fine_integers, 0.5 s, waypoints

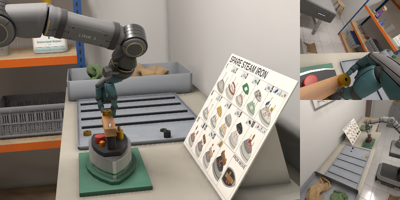R 509 45 151, 0 0 -100, -54 84 0, 19, tips 12 17 105, 13 61 106, 5 37 62. Base. Camera 453 -1154 467, 14 96 -24, 99 -15 -4
50858,4469,15050,-8872,30090,-2,1945,1245,1683,10454,1318,6121,10556,516,3656,6213,0,0,0

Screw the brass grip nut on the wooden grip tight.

50784,4488,15051,-9242,29985,-2,1156,1245,2183,10454,1218,5521,10556,511,3663,6230,2,2,1
